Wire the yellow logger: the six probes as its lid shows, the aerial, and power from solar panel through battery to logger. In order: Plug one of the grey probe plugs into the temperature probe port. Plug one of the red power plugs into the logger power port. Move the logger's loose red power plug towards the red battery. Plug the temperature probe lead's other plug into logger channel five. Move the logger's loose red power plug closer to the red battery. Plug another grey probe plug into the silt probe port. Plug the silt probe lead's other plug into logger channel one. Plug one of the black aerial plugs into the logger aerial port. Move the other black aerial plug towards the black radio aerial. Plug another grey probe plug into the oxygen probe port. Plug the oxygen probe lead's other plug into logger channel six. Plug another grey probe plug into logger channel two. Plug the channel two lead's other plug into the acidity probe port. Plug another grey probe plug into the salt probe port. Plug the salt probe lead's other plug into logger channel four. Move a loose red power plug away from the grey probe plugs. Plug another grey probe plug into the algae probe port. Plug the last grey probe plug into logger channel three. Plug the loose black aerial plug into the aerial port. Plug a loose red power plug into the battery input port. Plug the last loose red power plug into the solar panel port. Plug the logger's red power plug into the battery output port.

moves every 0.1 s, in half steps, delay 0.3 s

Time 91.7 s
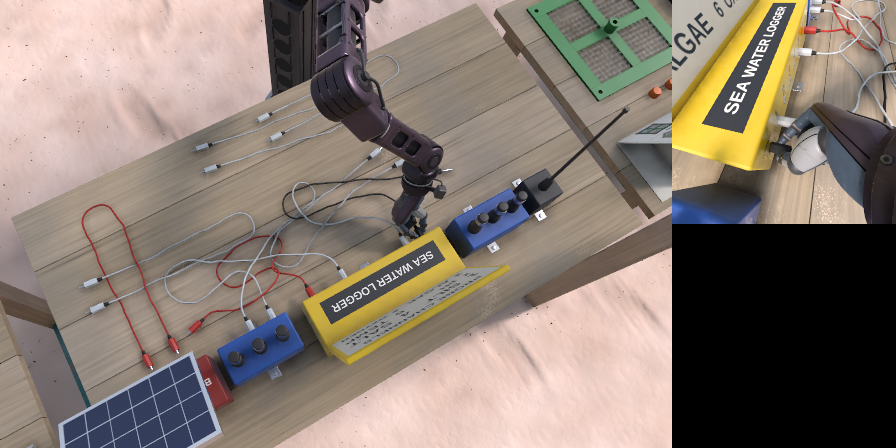C571 R564796345556573460418542462000t506531602i513550606m506538553r492536547l482535543e516707381

R500498504t500496500i500504500
R499488506t502492500i500508499m500500502r500500501l500500501
R495472513t505491502i500508499m500501503r500497503l500498504
R488454523i500505499m500500505r500498505l500499503
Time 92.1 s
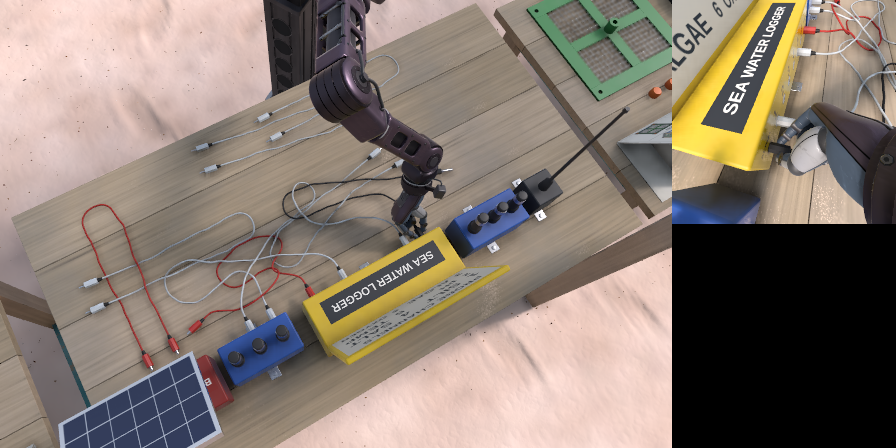C571 R564796346555573460417542462003t506529602i513552606m506538553r492536547l482535543e515707381

R483442532t504497502i500501500m500500505r500499503l501498504
R483448532i500499500m500499504r500500502l501499503
R488464525t502500500m500499504r500501503l501499503
R493482513
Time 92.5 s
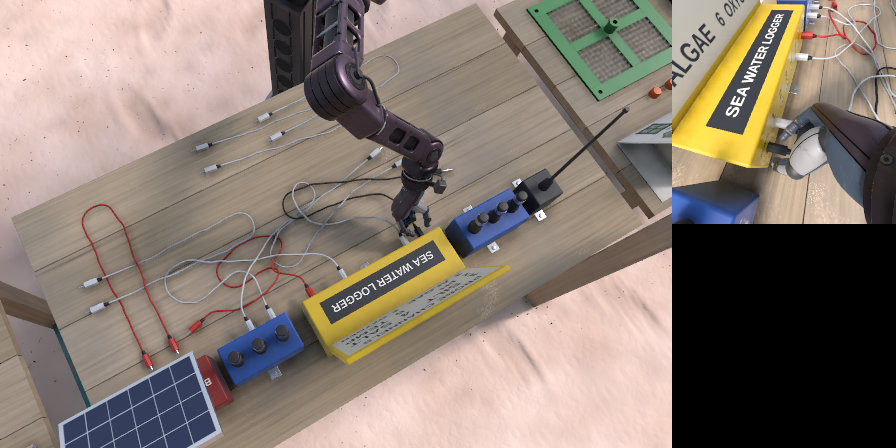C571 R563791348556573460418542462016t510521604i513560605m506538556r492534550l482534546e511705382

R499492506i500499500r500500503
Rl500500501
hold
hold
